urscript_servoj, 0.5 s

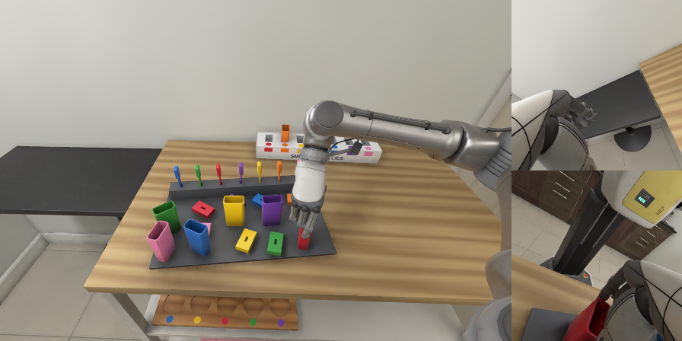R joints 54 71 -48 120 123 -91 -82, 450 -262 890, 0 0 -100, -80 60 0, 35, tips 13 15 134, 16 86 136, 7 47 80, -11 43 71. L joints 60 89 -31 129 81 -85 57, 561 353 1128, 0 0 -100, -100 0 0, 104, tips 9 10 133, 25 -112 135, 7 -113 135, -11 -113 131. Torso joints 644. Base. Head -18 39. Camera 136 -27 1354, 73 -24 -63, -31 -95 0
servoj([0.9430, 1.2348, -0.8372, 2.1009, 2.1551, -1.5838, -1.4288]) # right
rq_move(168) # right
set_thumb([0.013, 0.015, 0.134]) # right
set_index([0.016, 0.086, 0.136]) # right
set_middle([0.007, 0.047, 0.080]) # right
set_ring([-0.011, 0.043, 0.071]) # right
servoj([1.0476, 1.5515, -0.5409, 2.2527, 1.4145, -1.4750, 0.9951]) # left
rq_move(0) # left
set_thumb([0.009, 0.010, 0.133]) # left
set_index([0.025, -0.112, 0.135]) # left
set_middle([0.007, -0.113, 0.135]) # left
set_ring([-0.011, -0.113, 0.131]) # left
set_torso([0.644])
set_base([0.000, 0.000, 0.0000])
set_head([-0.3185, 0.6831])

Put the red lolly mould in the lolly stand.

servoj([0.9710, 1.2533, -0.8104, 2.0910, 2.1962, -1.5897, -1.3871]) # right
rq_move(216) # right
set_thumb([0.014, 0.036, 0.130]) # right
set_index([0.018, 0.060, 0.130]) # right
set_middle([0.007, 0.047, 0.077]) # right
set_ring([-0.011, 0.043, 0.068]) # right
set_base([0.000, 0.000, 0.0004])
set_head([-0.3159, 0.6842])
